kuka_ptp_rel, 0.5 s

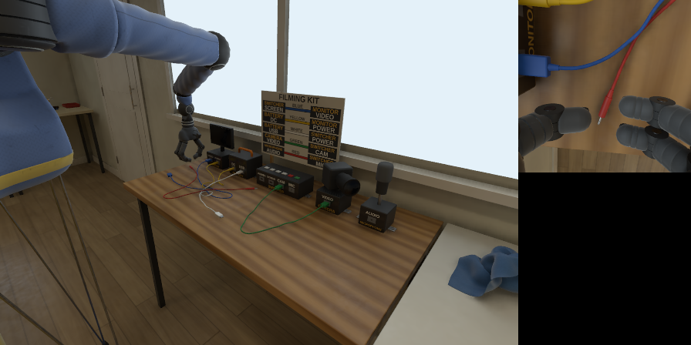R joints 85 7 -111 68 -68 3 -11, 869 60 51, 1 1 -100, -96 28 -1, 24, tips 0 -24 158, 15 23 160, -15 23 160. Torso joints 820. Base. Camera -228 -840 540, 84 39 -38, 42 -91 -1

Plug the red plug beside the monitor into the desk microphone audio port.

PTP_REL {A1 -1.70, A2 -0.92, A3 -0.67, A4 -1.92, A5 0.87, A6 -0.13, A7 -1.24}
GRIP(24.4)
